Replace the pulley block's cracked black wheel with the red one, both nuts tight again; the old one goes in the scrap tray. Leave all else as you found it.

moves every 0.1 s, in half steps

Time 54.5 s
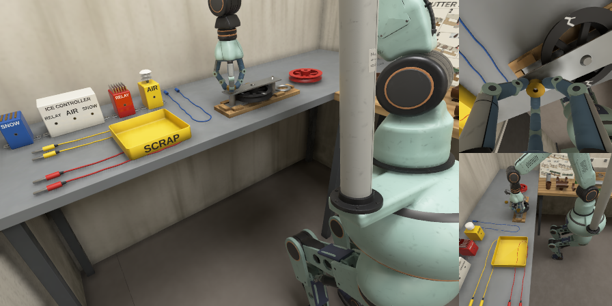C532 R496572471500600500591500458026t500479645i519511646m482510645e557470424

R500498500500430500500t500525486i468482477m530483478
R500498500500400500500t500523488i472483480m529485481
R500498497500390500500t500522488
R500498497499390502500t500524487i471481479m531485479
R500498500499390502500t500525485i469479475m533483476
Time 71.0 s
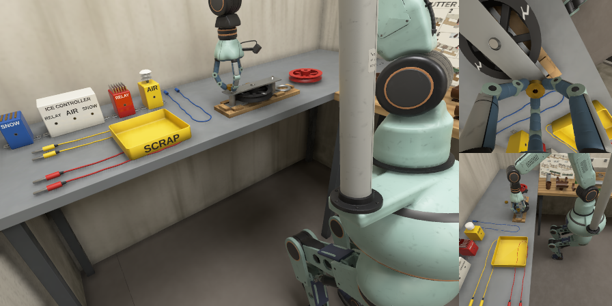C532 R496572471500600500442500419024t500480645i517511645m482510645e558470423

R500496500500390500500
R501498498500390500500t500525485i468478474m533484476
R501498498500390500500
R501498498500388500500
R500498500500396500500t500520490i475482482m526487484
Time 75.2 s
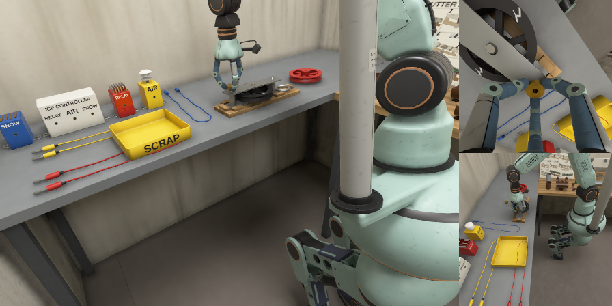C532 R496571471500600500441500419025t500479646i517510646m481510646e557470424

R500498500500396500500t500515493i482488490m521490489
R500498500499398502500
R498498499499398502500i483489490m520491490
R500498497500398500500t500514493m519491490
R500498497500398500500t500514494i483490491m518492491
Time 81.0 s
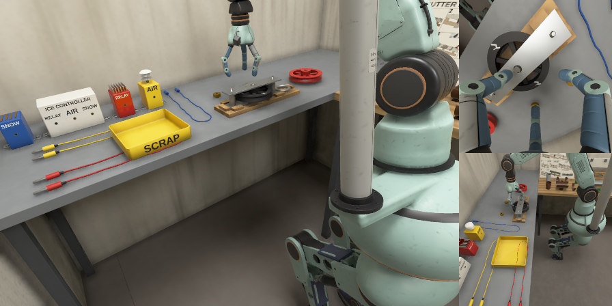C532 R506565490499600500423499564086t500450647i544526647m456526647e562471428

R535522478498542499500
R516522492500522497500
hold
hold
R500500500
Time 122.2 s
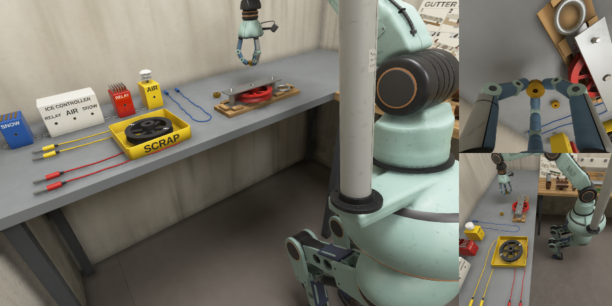C532 R517564521500600501452500412025t500480645i517511645m482510645e558487448

R547466430500430500500
R550484423500430500500
R549496424498432499500
R548500429498438499500
R539502442498448499500
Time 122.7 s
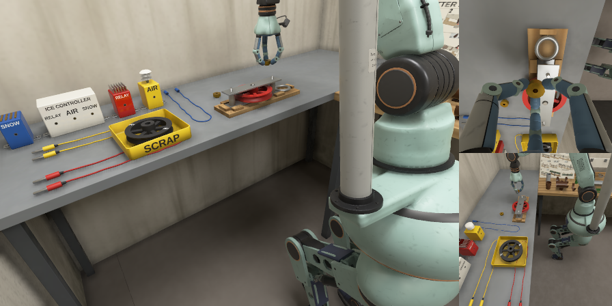C532 R531561501500600501513501401025t500480645i517511645m482510645e569469430

R527502458498464499500
R516504477500478500500
Ri471481479m532483478
R501500498
hold
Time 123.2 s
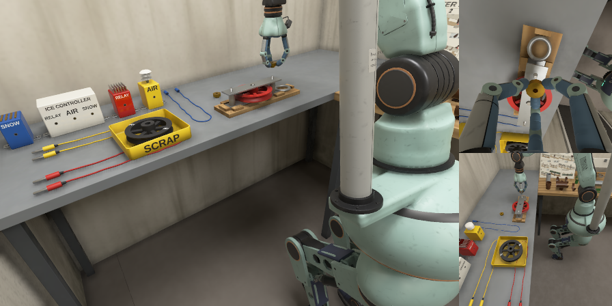C532 R534561496500600501527501404025t500479645i518510645m482510645e572466425

hold
R500518500498500499500
R498538499m531484479
R497538500
R499526502
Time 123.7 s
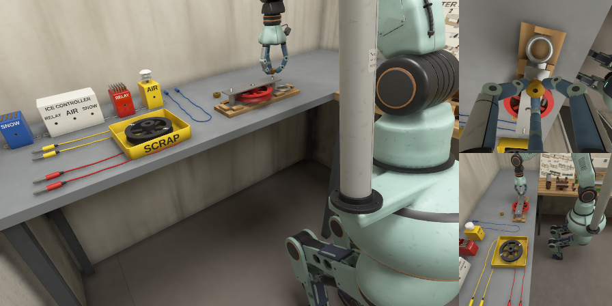C532 R533568496500600500527500404025t500480645i518510645m483510645e570468428

R500520500
R500518500
R501512498
hold
Rt500525486i470481478m532482478
Rm532482477
hold
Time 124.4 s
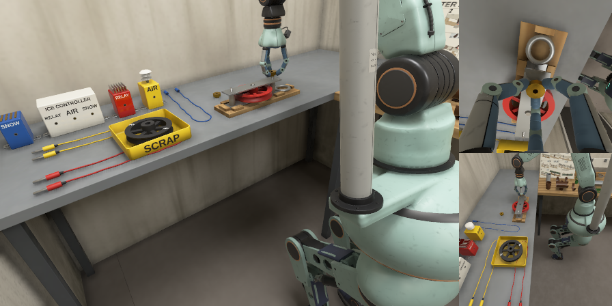C532 R533570496500600500527500404024t500480645i518510645m483510645e570468428

R500506500
R500500500
R502496501
R502492501
R502494501
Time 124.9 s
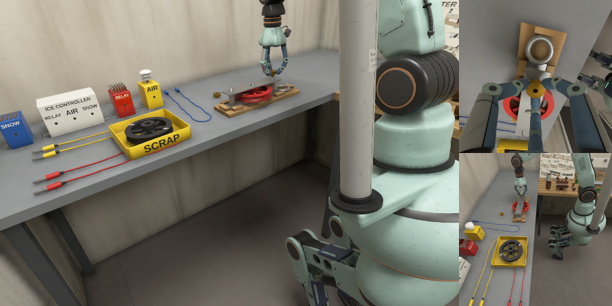C532 R534569497500600500527500404024t500480645i518510645m483510645e570468428

hold
hold
hold
R500504500
R500510500
R500514500
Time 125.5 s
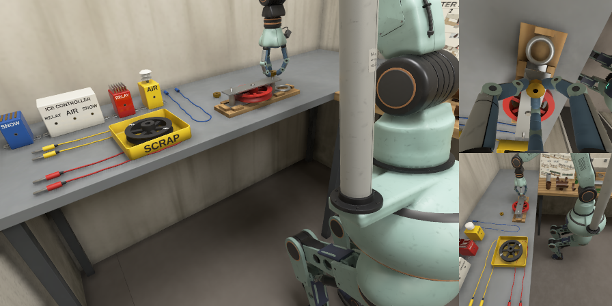C532 R534570497500600500527500404024t500480645i518510645m483510645e570468429

R500512500
R500506500
R500502500
hold
hold
R500502500500548500500
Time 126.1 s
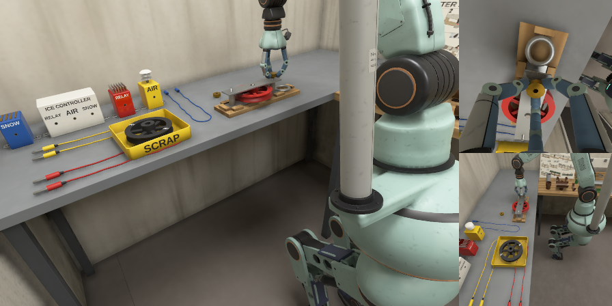C532 R534571497500600500522500403024t500480645i518510645m483510645e570468429

R500502500500594500500
R500502500500608500500
R500502500500610500500
R500502500500610500500
R500502500500612500500i469482478m531482478
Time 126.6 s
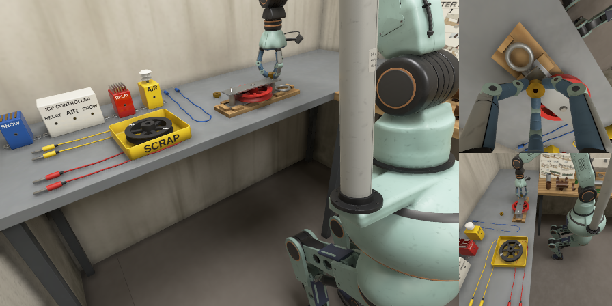C532 R534571497500600500429500430024t500480645i518510645m483511645e570468429

R500502500500612500500
R500502500498612499500
R498502499498612499500
R498502499500612500500
R500502500500610500500
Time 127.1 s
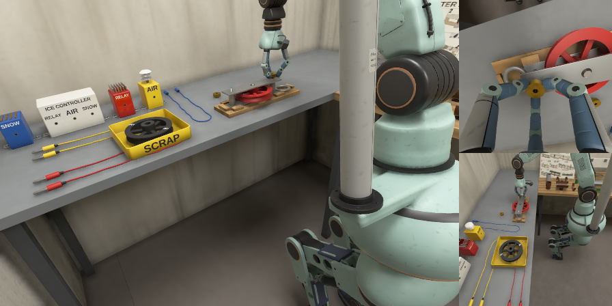C532 R534571497500600500402500517024t500480645i518510645m483510645e570468429

R500502500500608500500
R500502500500610500500
R498502499500610500500
R498502499500610500500
R499502502500610500500
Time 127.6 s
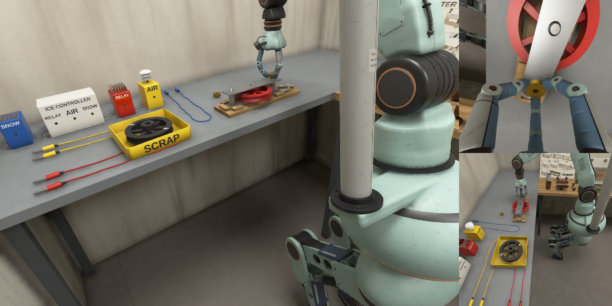C532 R534571497500600500465500594024t500480645i518510645m482510645e570468429

R499502502500610500500
R500502500500610500500
R500502500500610500500
R499502502500610500500
R499502502500610500500
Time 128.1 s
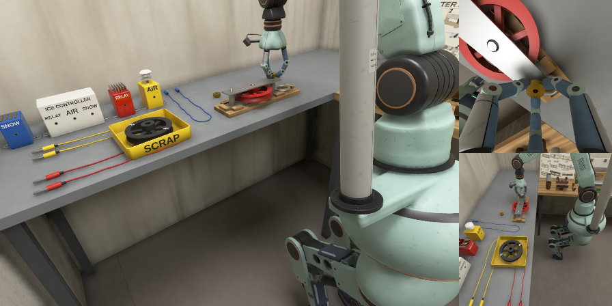C532 R534571497500600500563500577024t500480645i518510645m483510645e570468429

R500502500500610500500
R500502500500610500500
R500502500500610500500
R500502500500610500500
R500502500498610499500
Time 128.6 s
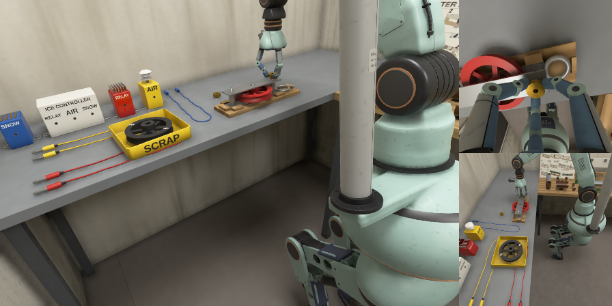C532 R534572497500600500599500484024t500480645i518510645m483510645e570468429

R500502500498610499500
R500502500501604498500t500519490i476486485m524486485
R500502500501562498500t500507497i491495496m509495496
R500502500500522500500t500499500i501500500m499500500
Rt500497500i502501500m498502500
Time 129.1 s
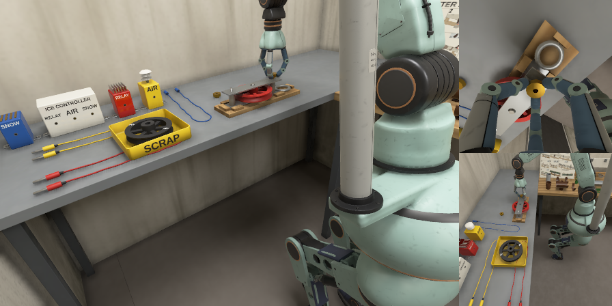C532 R534572497500600500565500424028t500478645i519511645m481511646e570468429

Rt500496500i504502500m496502500
Rt500493500i506504500m493504500
Rt500493501i506504501m494503501
Rt500496501
Ri502501501
hold
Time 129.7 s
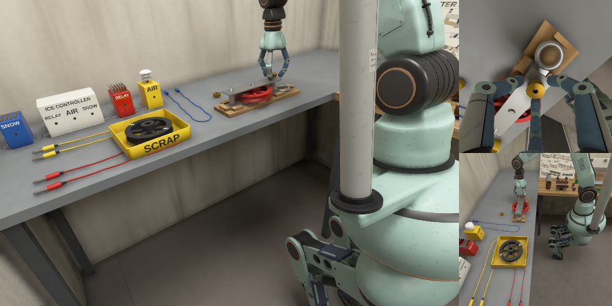C532 R534572497500600500565500424044t500470646i526515646m474515646e570468429

hold
R500500500500454500500
R500500500500408500500
R500500500500392500500
R500500500500392500500
